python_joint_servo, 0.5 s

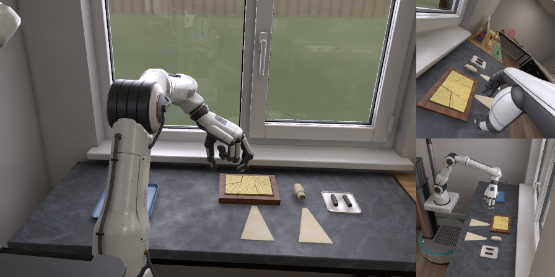R joints 2 21 85 -69 95 75, 639 -163 150, 1 -5 -100, -10 -99 5, 65, tips 21 23 176, 34 110 178, 9 110 178, -14 57 94, -30 55 84. Torso joints 394. Base. Camera -429 -220 696, 91 10 -39, 12 -99 1
arm.servo_j([0.028, 0.367, 1.485, -1.209, 1.666, 1.313])
arm.gripper.move(0.065)
arm.move_thumb(0.021, 0.023, 0.176)
arm.move_index(0.034, 0.110, 0.178)
arm.move_middle(0.009, 0.110, 0.178)
arm.move_ring(-0.014, 0.057, 0.094)
arm.move_little(-0.030, 0.055, 0.084)
torso.move(0.394)
base.move(0.000, 0.000, 0.000)

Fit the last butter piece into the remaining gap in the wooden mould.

arm.servo_j([0.035, 0.246, 1.570, -1.172, 1.696, 1.257])
arm.move_middle(0.009, 0.110, 0.177)
arm.move_little(-0.030, 0.056, 0.084)
